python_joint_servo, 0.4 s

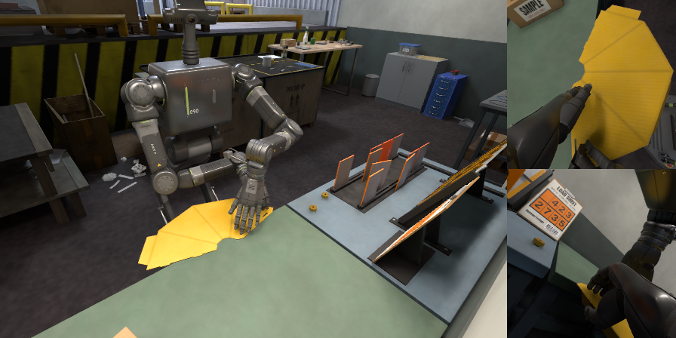R joints 21 2 -74 95 122 91 -98, 417 40 823, 62 -16 -77, 74 -18 64, 29, tips 9 28 123, 21 72 125, 4 72 125, -12 73 122, -27 75 109. L joints 59 11 -66 88 57 -90 17, 414 -33 857, -33 27 -91, -55 72 41, 29, tips 55 -104 74, 27 -143 97, 5 -153 102, -18 -145 97, -39 -121 88. Torso joints 310. Base. Camera 1018 -503 1487, -66 54 -53, 62 79 3
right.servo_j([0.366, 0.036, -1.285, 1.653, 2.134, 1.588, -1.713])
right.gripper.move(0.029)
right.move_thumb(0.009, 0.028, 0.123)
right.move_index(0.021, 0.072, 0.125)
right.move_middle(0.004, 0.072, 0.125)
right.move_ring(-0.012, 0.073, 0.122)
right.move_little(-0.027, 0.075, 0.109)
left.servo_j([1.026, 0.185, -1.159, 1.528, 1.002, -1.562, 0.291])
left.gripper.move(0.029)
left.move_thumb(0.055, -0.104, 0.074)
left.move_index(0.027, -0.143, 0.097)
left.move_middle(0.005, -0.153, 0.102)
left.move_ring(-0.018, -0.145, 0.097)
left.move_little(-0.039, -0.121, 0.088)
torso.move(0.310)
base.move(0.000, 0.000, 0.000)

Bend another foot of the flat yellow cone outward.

right.servo_j([0.383, -0.006, -1.368, 1.747, 2.123, 1.704, -1.789])
right.gripper.move(0.033)
right.move_thumb(0.014, 0.023, 0.124)
right.move_middle(0.004, 0.073, 0.125)
right.move_ring(-0.012, 0.072, 0.122)
left.servo_j([1.032, 0.155, -1.183, 1.453, 1.028, -1.613, 0.279])
left.gripper.move(0.014)
left.move_thumb(0.055, -0.104, 0.075)
left.move_middle(0.002, -0.126, 0.123)
left.move_little(-0.040, -0.123, 0.085)
